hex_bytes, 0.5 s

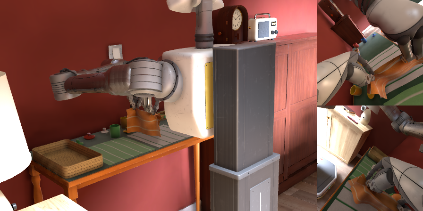R -41 442 1662, 1 100 0, -74 0 -67, 0, tips 19 50 132, 25 63 134, 5 54 134, -12 56 131. L -136 442 1767, 0 100 0, -74 0 -67, 0, tips 18 -48 133, 24 -62 134, 3 -50 134, -11 -52 131. Base. Camera 596, -1 24 97, 100 4 0

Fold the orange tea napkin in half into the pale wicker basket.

7A1C0C7D1800800800FFF8008008008008008008008008008008008007A1C077CD807800800FFF800800800800800800800800800800800800800800800
